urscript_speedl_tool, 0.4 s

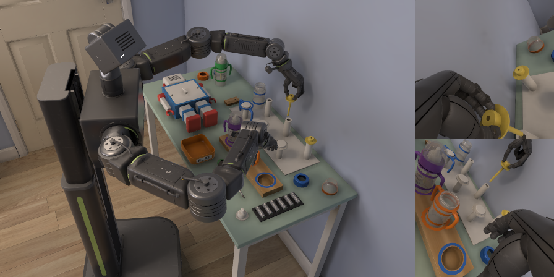R 183 945 964, 0 100 0, 57 0 82, 80, tips 13 -7 104, 18 85 105, 3 85 105, -11 86 102, -24 84 88. L 340 923 1276, 0 100 0, -89 0 46, 17, tips 12 -22 104, 20 -51 106, 5 -52 105, -8 -33 50, -18 -33 45. Base. Camera 1147, 0 67 74, 100 0 0

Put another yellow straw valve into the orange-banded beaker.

speedl(in_tool([0.001, -0.001, 0.000, 0.00, 0.00, 0.00]), a=5) # right
rq_move(1) # right
set_thumb([0.000, 0.000, 0.000]) # right
set_index([0.000, 0.000, 0.000]) # right
set_middle([0.000, 0.000, 0.000]) # right
set_ring([0.000, 0.000, 0.000]) # right
set_little([0.000, 0.000, 0.000]) # right
speedl(in_tool([0.215, 0.062, -0.060, -0.01, 0.00, 0.46]), a=5) # left
rq_move(248) # left
set_thumb([0.000, 0.000, 0.000]) # left
set_index([0.000, 0.000, 0.000]) # left
set_middle([0.000, 0.000, 0.000]) # left
set_ring([0.000, -0.002, -0.004]) # left
set_little([-0.001, -0.003, -0.001]) # left
set_base([0.000, 0.000, 0.000])
